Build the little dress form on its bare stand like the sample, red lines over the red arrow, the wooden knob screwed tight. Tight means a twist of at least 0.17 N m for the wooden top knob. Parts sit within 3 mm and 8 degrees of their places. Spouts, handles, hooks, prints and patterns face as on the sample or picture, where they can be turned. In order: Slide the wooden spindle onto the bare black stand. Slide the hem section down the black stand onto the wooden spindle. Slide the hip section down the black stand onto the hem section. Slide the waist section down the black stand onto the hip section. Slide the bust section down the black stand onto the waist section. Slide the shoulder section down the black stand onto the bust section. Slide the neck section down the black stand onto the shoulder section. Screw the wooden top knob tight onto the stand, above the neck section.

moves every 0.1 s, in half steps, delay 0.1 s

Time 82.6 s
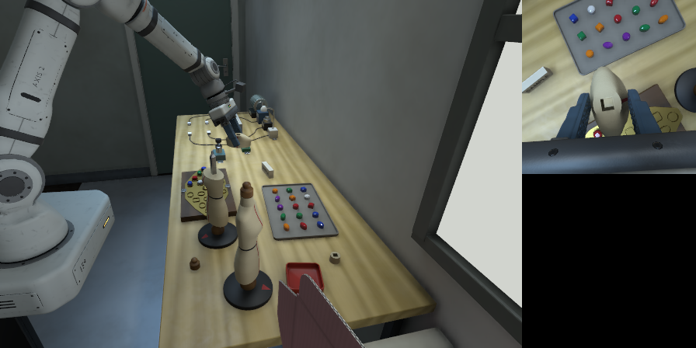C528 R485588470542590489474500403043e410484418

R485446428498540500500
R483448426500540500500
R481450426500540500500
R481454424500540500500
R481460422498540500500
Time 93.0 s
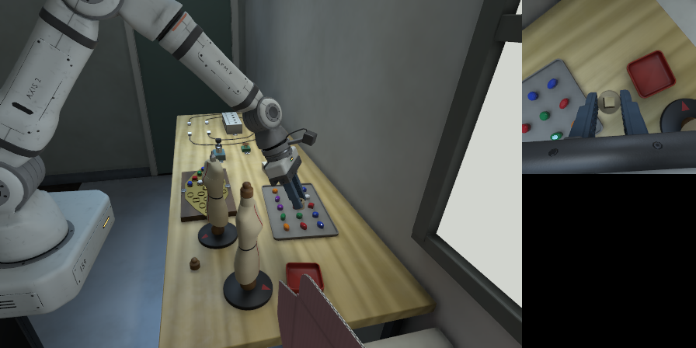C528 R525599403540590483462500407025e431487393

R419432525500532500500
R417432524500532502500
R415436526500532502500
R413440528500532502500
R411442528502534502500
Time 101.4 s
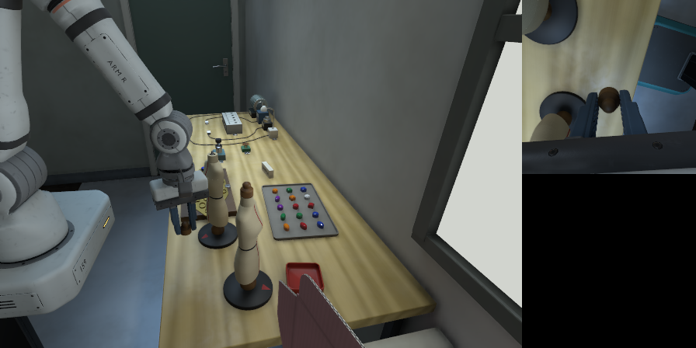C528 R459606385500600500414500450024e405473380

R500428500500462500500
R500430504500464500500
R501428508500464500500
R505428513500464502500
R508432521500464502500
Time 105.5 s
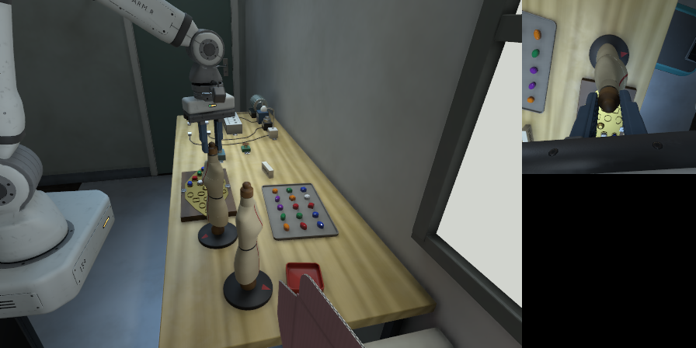C528 R472573420500600500408500460024e396471387

R500502500500616500500
R500502500500616500500
R500502498500616500500
R500502498500616500500
R500502498500616500500
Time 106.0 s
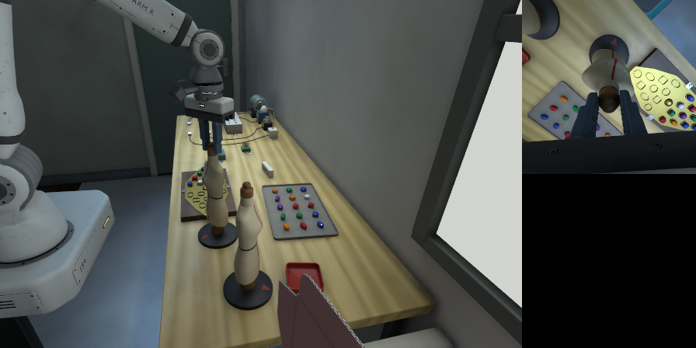C528 R472574420500600500420500559024e396471387

R500502498500616500500
R500502498500616500500
R500502498500616500500
R500502498500616500500
R500502498500618500500
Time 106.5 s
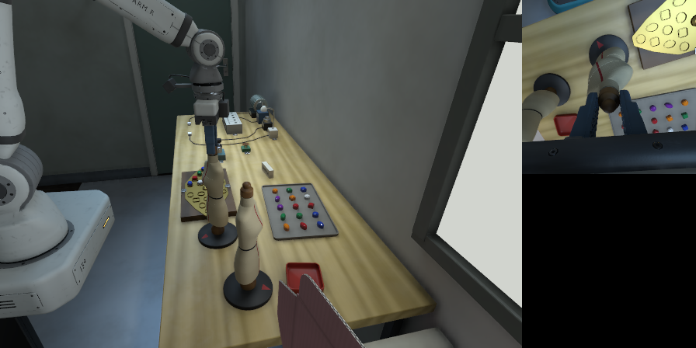C528 R472574420500600500511500599024e396471387

R500502498500618500500
R500502498500616500500
R500502498500616500500
R500502498500616500500
R500502498500616500500
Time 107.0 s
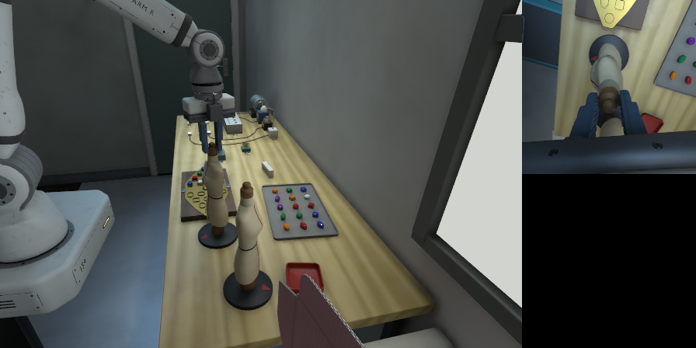C528 R472574420500600500592500540024e396471387

R500502498500616500500
R500502498500616500500
R500502498500616500500
R500502498500608500500
R500502498500570500500
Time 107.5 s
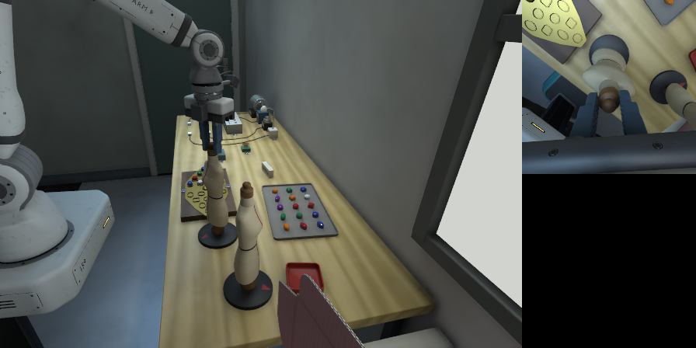C528 R472574420500600500581500441024e396471387

R500502498500528500500
hold
hold
R500500500
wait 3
R500500500500500500510
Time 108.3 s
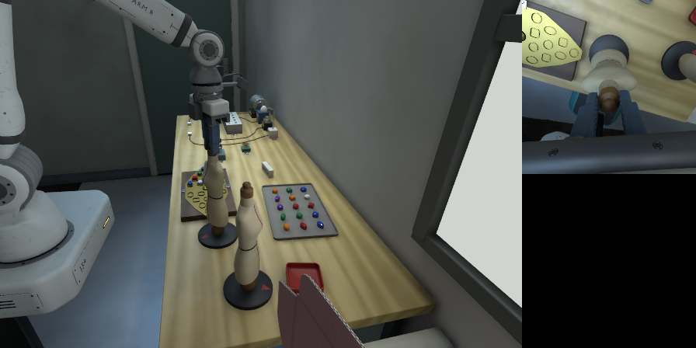C528 R472574420500600500559500419024e396471387

R500500500500500500508
hold
hold
R500500500500498500500
R500500498500462500500
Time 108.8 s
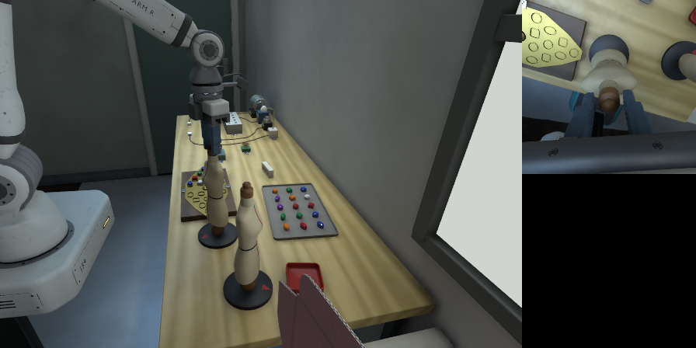C528 R472574420500600500559500419032e396471387

R500500498500418500500
R500500500500392500500
R500500500500386500500
R500500500500386500500
R500500500500386500500
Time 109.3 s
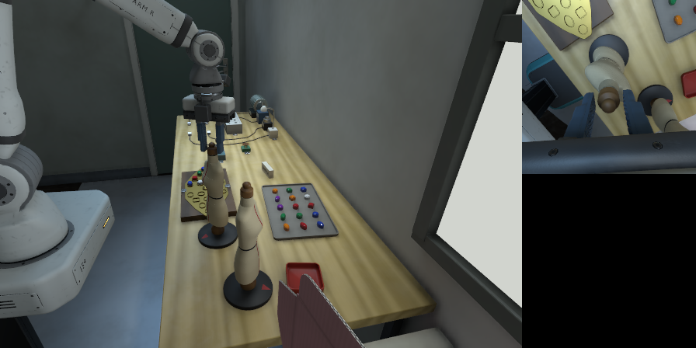C528 R472574419500600500599500485032e396471387

R500500500500384500500
R500498500500384500500
R500498500500384500500
R500500500500386500500
R498500500500386500500
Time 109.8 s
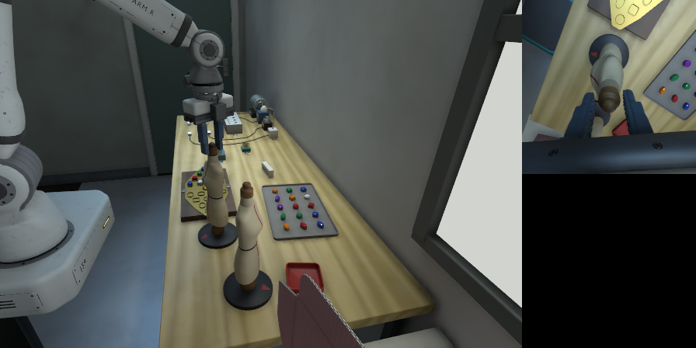C528 R472574419500600500562500578032e396471387

R498500500500384500500
R500498500500384500500
R500500500500386500500
R500500500500386500500
R500500500500384500500
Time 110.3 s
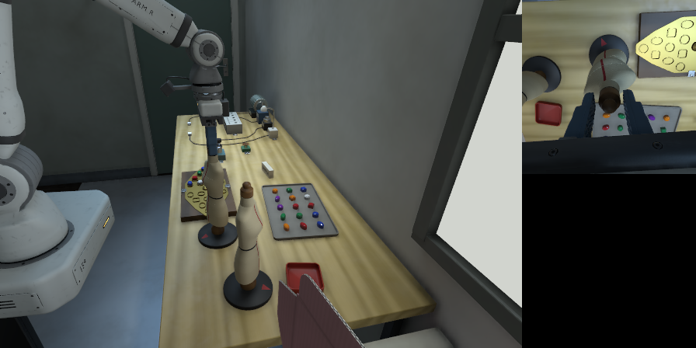C528 R472574420500600500464500593032e396471387

R500498500500384500500
R500500500500386500500
R500500500500386500500
R500500500500384500500
R500498500500384500500
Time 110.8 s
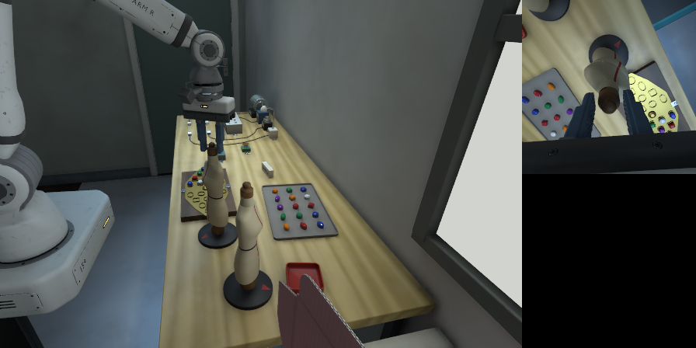C528 R472574420499600500401499515032e396471387

R500498500500386500500
R500500500500386498500
R500500500500384498500
R498500500500384500500
R500498500500386500500
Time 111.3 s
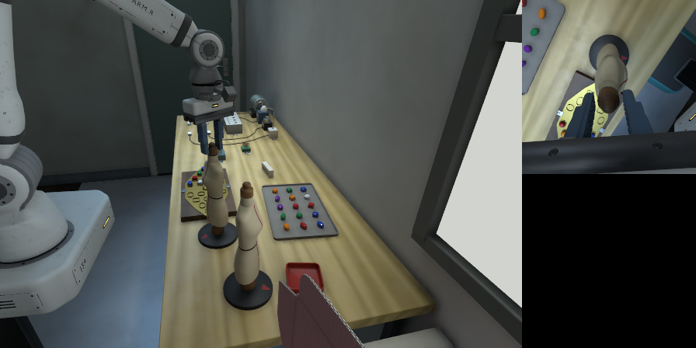C528 R472574420500600500437500422032e396471387

R500500500500386500500
R500500500500388500500
R500500500500422500500
R500500500500466500500
hold
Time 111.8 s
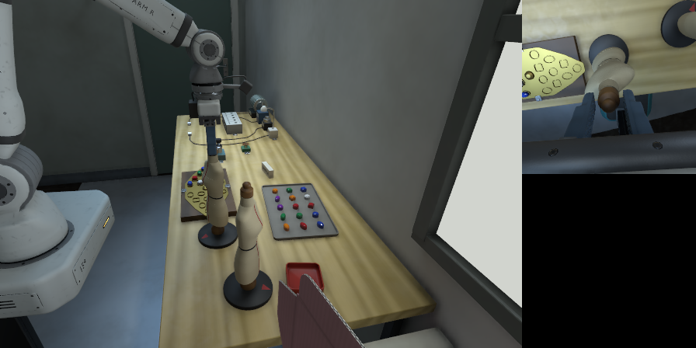C528 R472574420500600500518500402032e396471387

R500500500500500500485
R500498500
hold
hold
hold
hold
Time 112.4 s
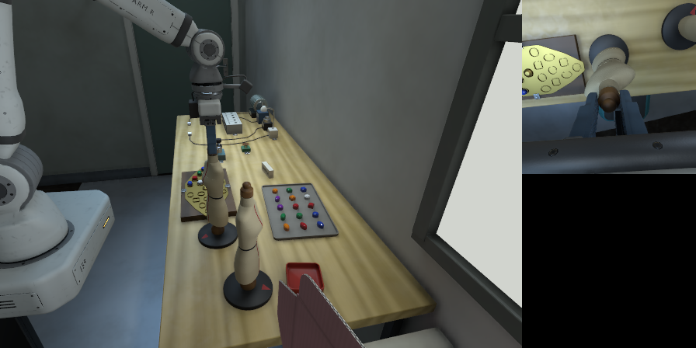C528 R472574420500600500519500402024e396471387

hold
R500500498500500500490
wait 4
R500500498500546500500
R500500498500594500500
R500500498500614500500
R500500500500616500500
R500500500498616500500
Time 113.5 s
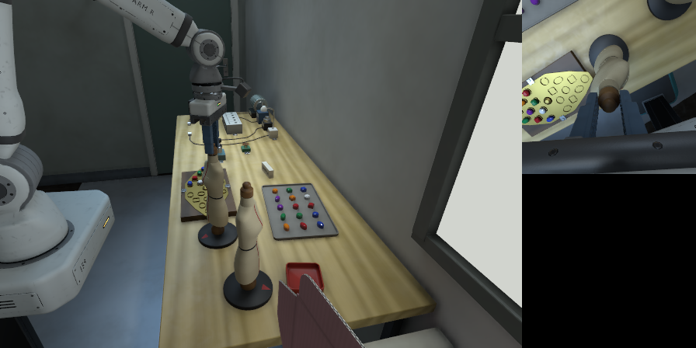C528 R472574420500600500467500406024e396471387

R500500498498616500500
R500500498500614500500
R500500498500614500500
R500500498498616500500
R500500500498616500500
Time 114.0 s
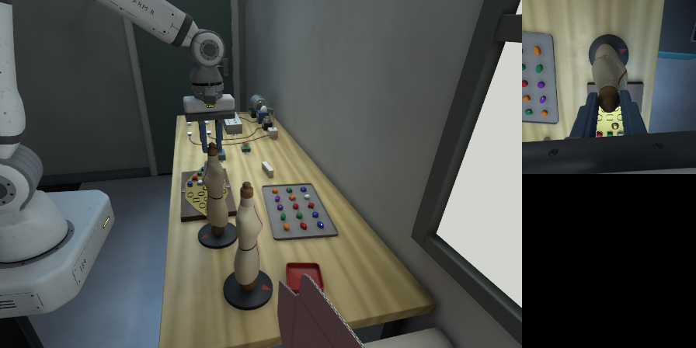C528 R472574420500600500402500481024e396471387

R500500498500616500500
R500500498500614500500
R500500498500614500500
R500500498500616500500
R500500498500616500500
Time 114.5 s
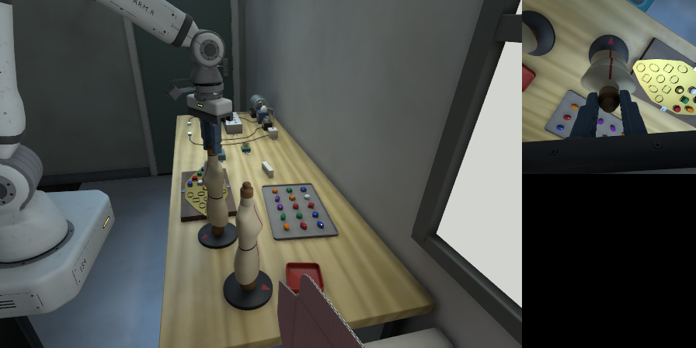C528 R472574420499600500434500575024e396471387

R500500498500616500500
R500500498500614500500
R500500498500614500500
R500500498500616500500
R500500498500616500500
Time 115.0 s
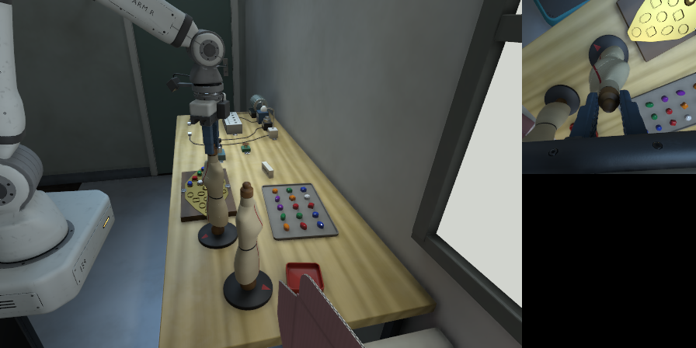C528 R472574420500600500532500595024e396471387

R500500498500616500500
R500500498500614500500
R500500498500614500500
R500500498500616500500
R500500498500616500500
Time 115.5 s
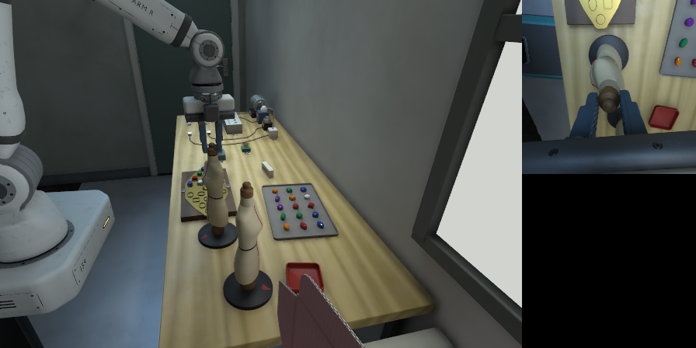C528 R472574420500600500598500519024e396471387

R500500498500614500500
R500500498500614500500
R500500498500608500500
R500500500500570500500
hold
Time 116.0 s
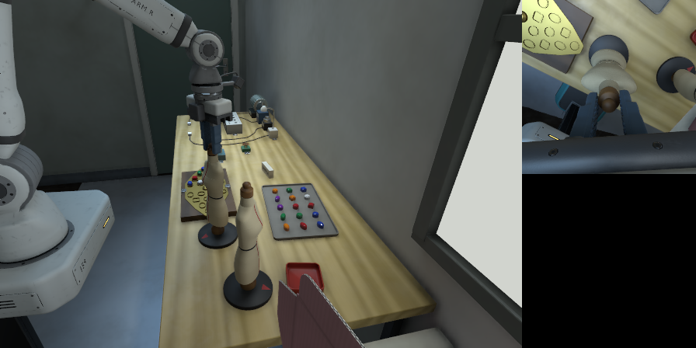C528 R472574420500600500567500426024e396471387

R500500498500504500500
R500500498
R500500498500500500510
R500500498500500500508
hold
hold
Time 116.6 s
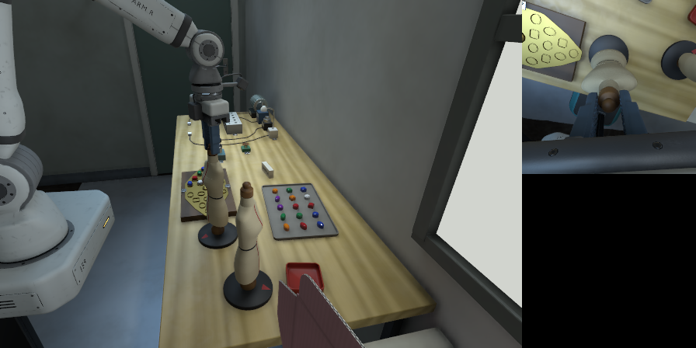C528 R472574420500600500558500418027e396471387

R500500502500492500500
R500500502500452500500
R500500500500410500500
R500498500500390500500
R500498500500386500500
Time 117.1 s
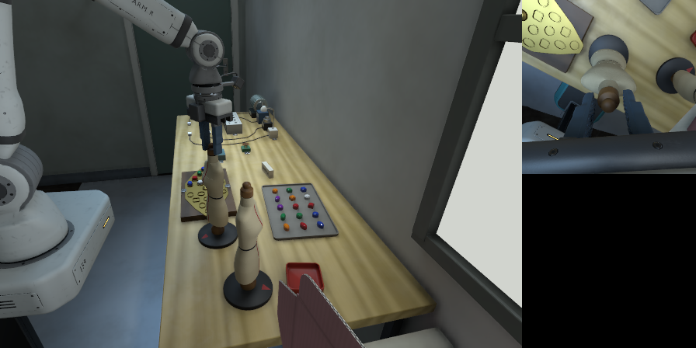C528 R472574419500600500581500441032e396471387

R500500500500384500500
R500500500500384500500
R500500500500384500500
R500498500500386500500
R500500500500386500500
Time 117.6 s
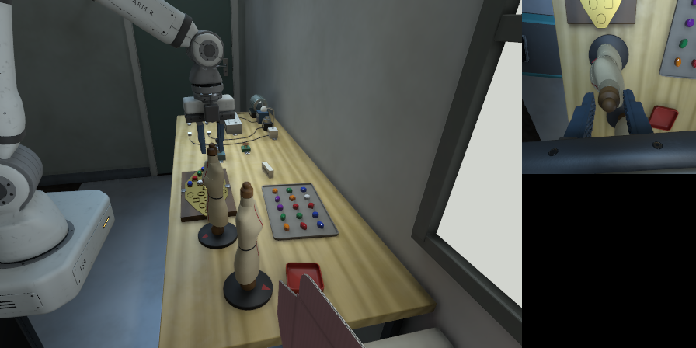C528 R472574420500600500591500541032e396471387

R500500500500384500500
R498500500500384502500
R498498500500384500500
R500500500500386500500
R500500500500386500500
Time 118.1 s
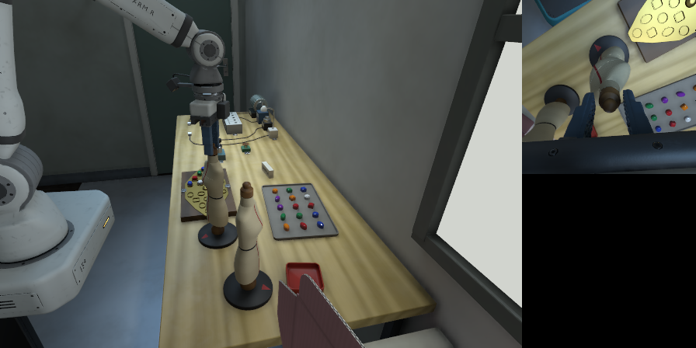C528 R472574420499600500511500599032e396471387

R500500500500384500500
R500500500500384500500
R500498498500384500500
R500498500500386500500
R500500500500386500500
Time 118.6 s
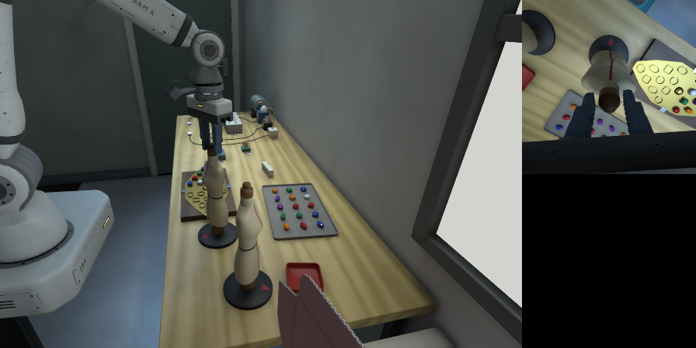C528 R472574419499600500419500559032e396471387

R498500500500384500500
R500500500500384500500
R500500500500384500500
R500500500500386500500
R500498500500386500500
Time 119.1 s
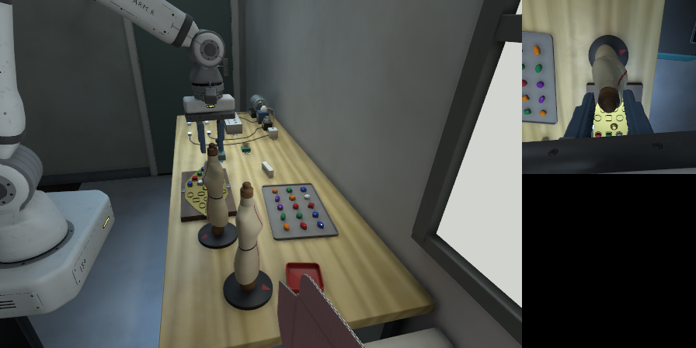C528 R472574419499600499409499460032e396471387

R500498500500384500500
R500500500500384500500
R500500500500386500500
R500500500502392500500
R500500500502430500500
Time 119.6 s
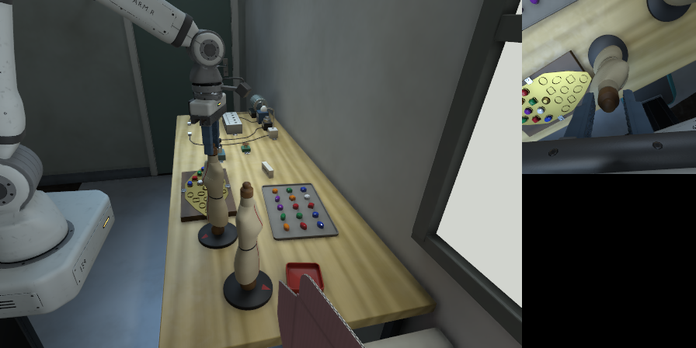C528 R472574420500600499489499401032e396471387

hold
hold
R500498500500500500483
hold
hold
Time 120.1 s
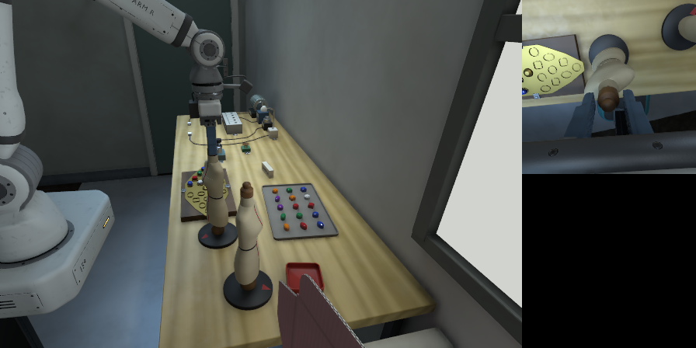C528 R472574420500600500520500402032e396471387

hold
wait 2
R500502498
R500506498
R500510498
R500512498
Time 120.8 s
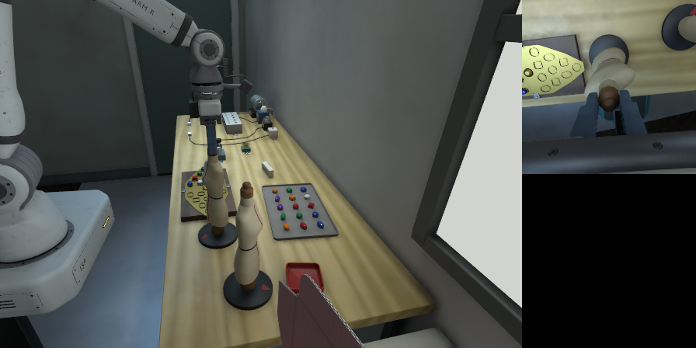C528 R472574420500600500520500402024e396471387

hold
hold
R500512498500548500500
R500512498500594500500
R500512498500614500500
R500512498500616502500
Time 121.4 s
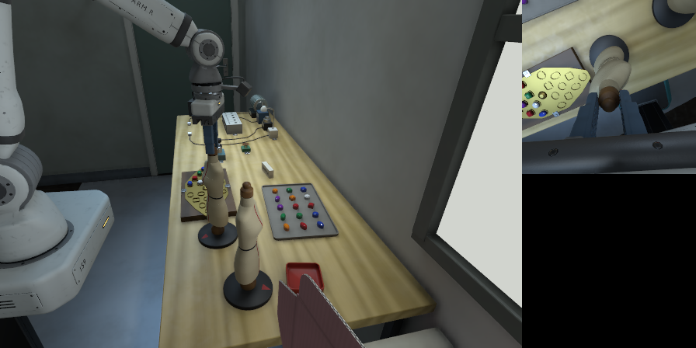C528 R472574420500600500478500403024e396471387

R500512498500616502500
R500512498500616500500
R500512498500616500500
R500512498500616500500
R500512498500618500500
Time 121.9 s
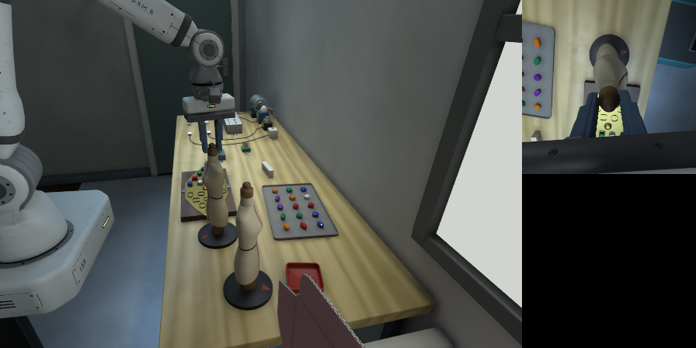C528 R472574420500600500405500470024e396471387

R500512498500618502500
R500512498500616502500
R500512498500616502500
R500512498500616502500
R500512498500616502500
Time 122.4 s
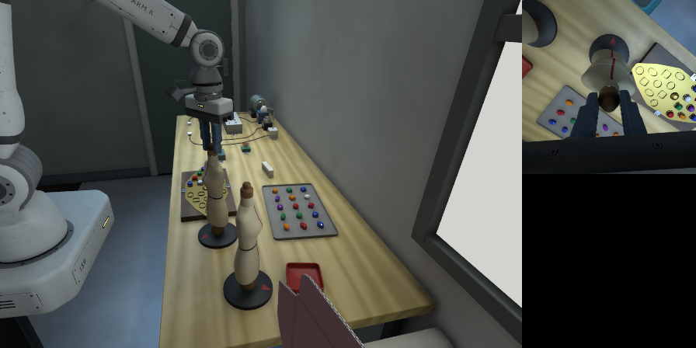C528 R472574420500600500426500568024e396471387

R500512498500616500500
R500512498500618500500
R500512498500618502500
R500512498502616502500
R500512498500616500500
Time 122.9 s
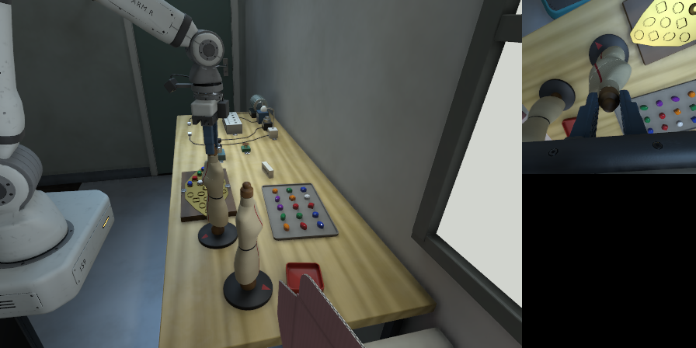C528 R472574420500600500522500598024e396471387

R500512498500616500500
R500512498500618500500
R500512498500612500500
R500512498500586500500
R500512498500558500500
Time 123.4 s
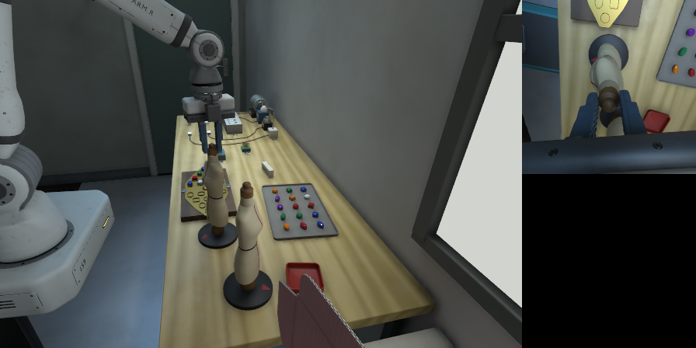C528 R472574420500600500594500533024e396471387

R500512498500542500500
R500512498500540500500
R500512498500540500500
R500512498500544500500
R500512498500570500500
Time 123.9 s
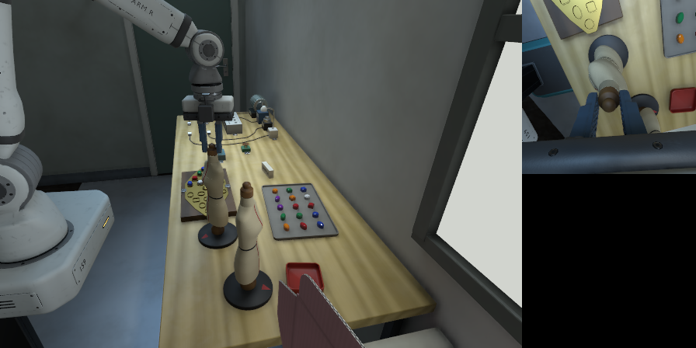C528 R472574420501600500600499495024e396471387

R500512498500598502500
R500512498500612502500
R500512498500608500500
R500512498500570500500
R500512498500528502500
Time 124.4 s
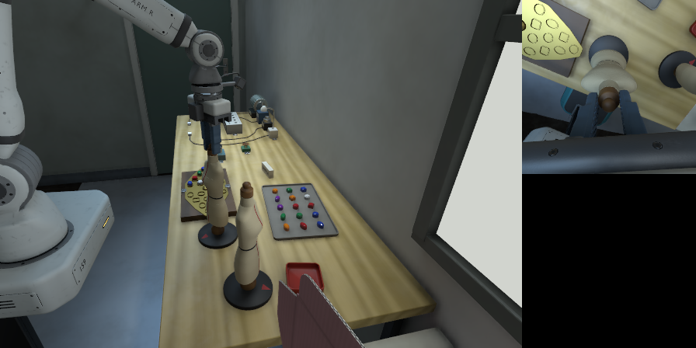C528 R472574420501600500562500422024e396471387

hold
hold
R500506498
R500502498500500500510
R500500498500500500508
hold
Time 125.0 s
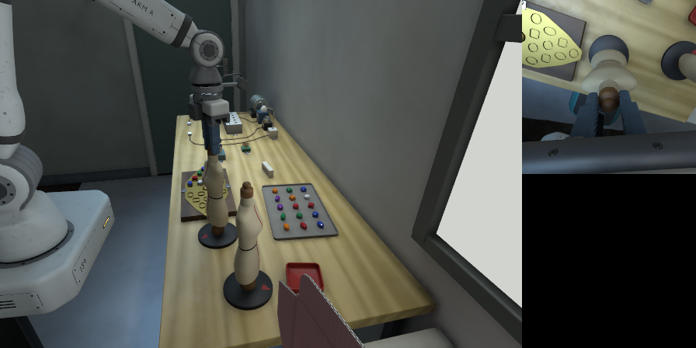C528 R472574420500600500558500419024e396471387

hold
R500500500500492500500
R500500500500454500500
R500500500500412500500
R500500500500390500500
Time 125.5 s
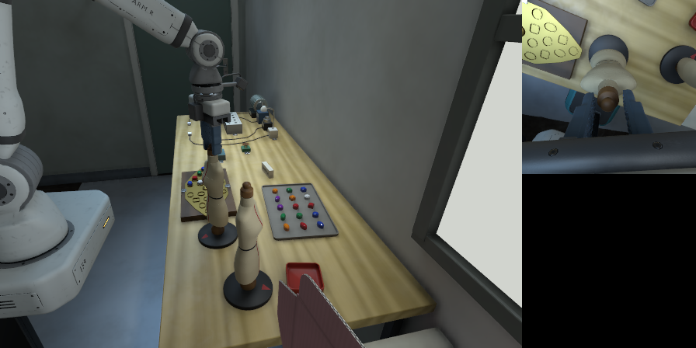C528 R472574419500600500568500427032e396471387

R500500500500386500500
R500500500500384500500
R500500500500384500500
R500500500500386500500
R498500500500386500500
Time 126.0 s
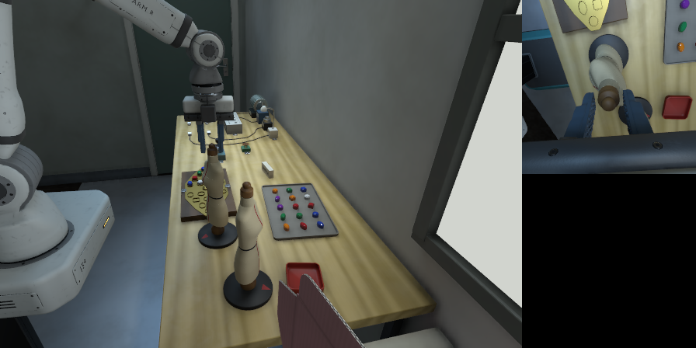C528 R472574419500600500598500521032e396471387

R498500500500384500500
R500500500500384500500
R500500500500384500500
R500500500500386500500
R500500500500386500500
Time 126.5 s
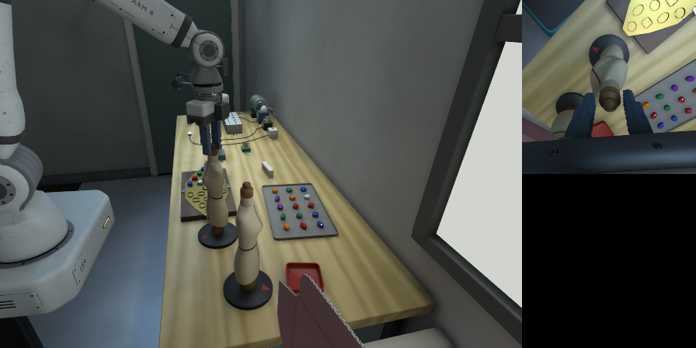C528 R472574419500600500531500595032e396471387

R500500500500384500500
R500500500500384500500
R500500500500384500500
R500500500500386500500
R500500500500386500500
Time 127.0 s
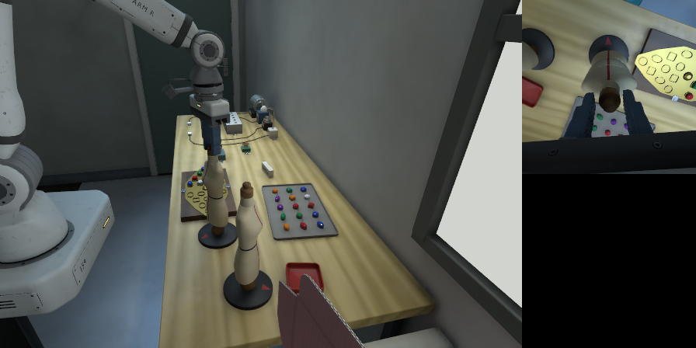C528 R472574419499600500433499575032e396471387

R500500500500384498500
R500500500500384498500
R498498500500384500500
R500498500500386500500
R500500500500386500500
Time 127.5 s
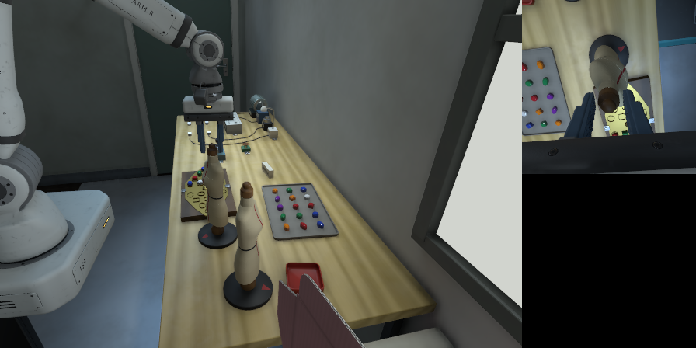C528 R472574419500600500402500480032e396471387

R500500500500384500500
R500500500500384500500
R500500500500386500500
R500500500500386498500
R500500500500392498500
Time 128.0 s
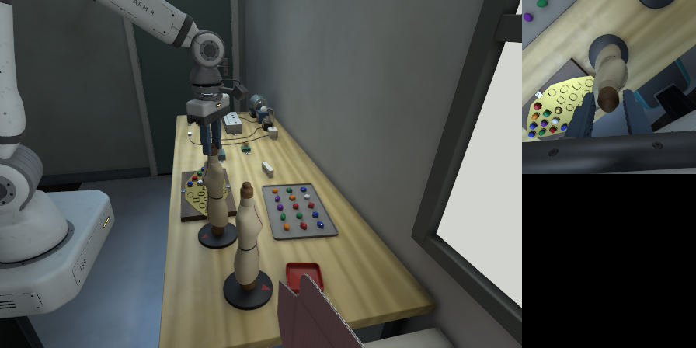C528 R472574419499600500468500405032e396471387

R500500500500430500500
hold
R500500500500496500500
R500500500500500500483
hold
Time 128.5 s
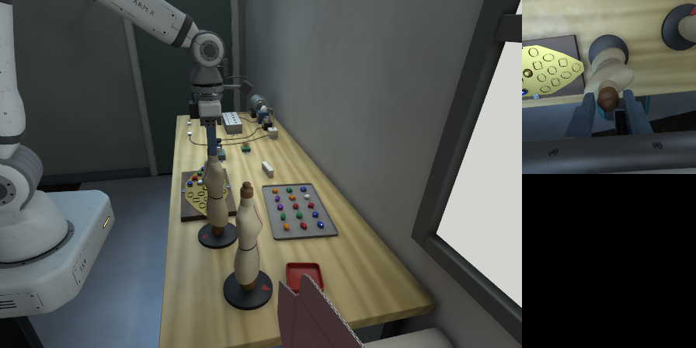C528 R472574419500600500520500402032e396471387

R500500500
hold
hold
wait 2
R500504498
R500510498
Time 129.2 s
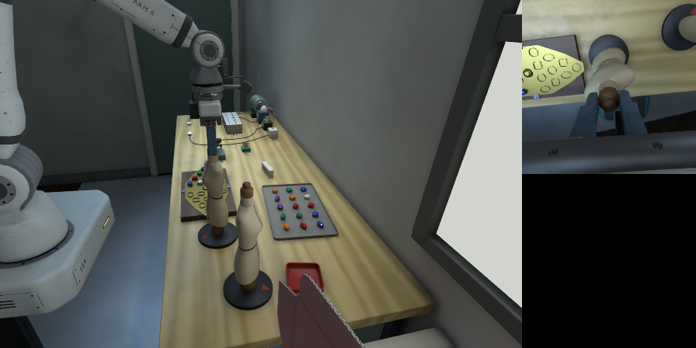C528 R472574420500600500520500402024e396471387

hold
hold
R500510498500542500500
R500512498500584500500
R500512498500602500500
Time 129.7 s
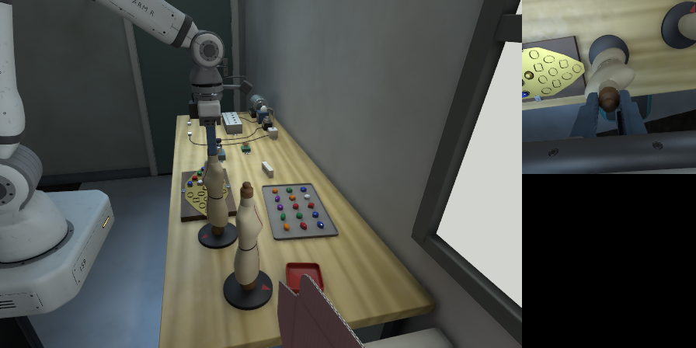C528 R472574420500600500509500400024e396471387

R500512498500602500500
R500512498500604500500
R500512498500604500500
R500512498500604500500
R500512498500604500500
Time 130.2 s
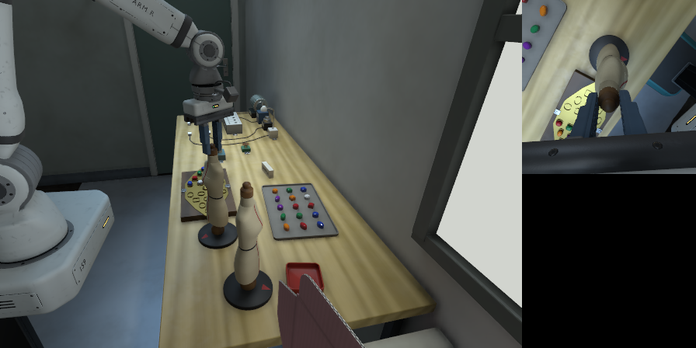C528 R472574420500600500426500433024e396471387

R500512498500604500500
R500512500500604500500
R500512498500604500500
R500512498500602500500
R500512498500598500500
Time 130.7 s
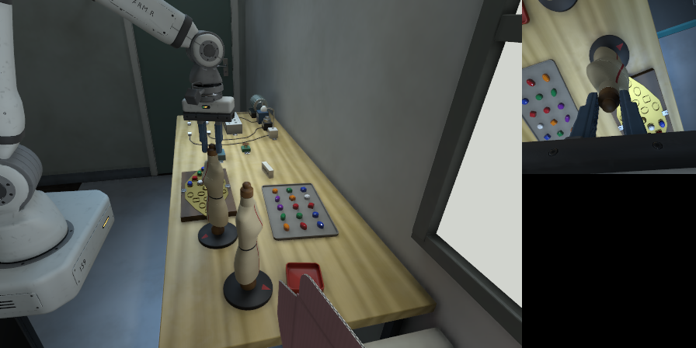C528 R472574420500600500402500519024e396471387

R500512498500596500500
R500512498500594500500
R500512498500592500500
R500512498500592500500
R500512498500592500500
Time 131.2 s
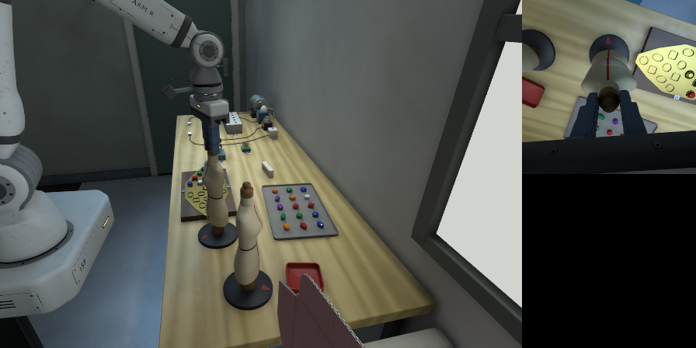C528 R472574420500600500450500587024e396471387

R500512498500592500500
R500512498500592500500
R500512498500592500500
R500512498500592500500
R500512498500592500500
